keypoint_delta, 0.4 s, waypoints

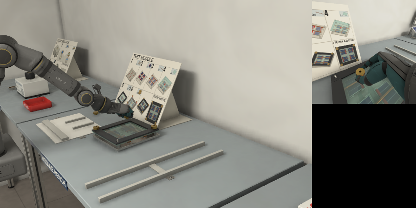R -156 483 1388, 18 71 68, 96 1 -27, 12, tips 13 22 104, 13 55 105, 6 38 53. Base. Camera 565, -2 30 95, 100 8 0

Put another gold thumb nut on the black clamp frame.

R519499432451499493428499515t500506498i501493499m500500500 B500500500
